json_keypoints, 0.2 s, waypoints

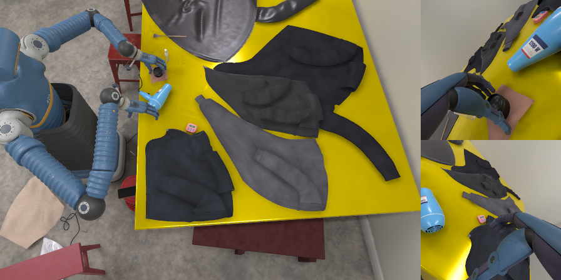R 619 -130 962, 0 0 -100, 100 0 0, 116, tips 15 -27 139, 23 111 142, 6 111 142, -11 111 137. L 655 271 782, 22 -2 -97, -97 11 -22, 74, tips 15 4 142, 23 -85 142, 6 -86 142, -11 -86 138. Camera 923 -855 2292, 2 39 -92, 100 -7 0
{"right": {"points": [619.2, -130.3, 1081.7, 551.0, -130.2, 961.7, 687.2, -130.5, 961.6], "thumb": [15.0, -26.9, 138.8], "index": [23.0, 110.6, 142.2], "middle": [6.1, 110.9, 142.1], "ring": [-10.6, 111.4, 137.5]}, "left": {"points": [628.7, 273.9, 899.2, 609.7, 276.2, 771.7, 701.2, 266.2, 792.8], "thumb": [14.6, 3.6, 142.4], "index": [23.4, -85.5, 142.0], "middle": [5.9, -86.3, 142.3], "ring": [-10.8, -86.3, 137.8]}}

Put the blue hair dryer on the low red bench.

{"right": {"points": [616.9, -115.3, 1076.2, 553.5, -108.0, 954.5, 687.2, -114.8, 958.1], "thumb": [15.0, -23.5, 140.2], "index": [23.0, 105.4, 142.3], "middle": [6.1, 105.7, 142.1], "ring": [-10.6, 106.2, 137.4]}, "left": {"points": [628.5, 274.1, 920.3, 607.9, 276.6, 792.4, 702.6, 266.2, 814.4], "thumb": [14.6, 5.5, 141.5], "index": [23.4, -87.4, 142.0], "middle": [5.9, -88.3, 142.3], "ring": [-10.8, -88.3, 137.8]}}
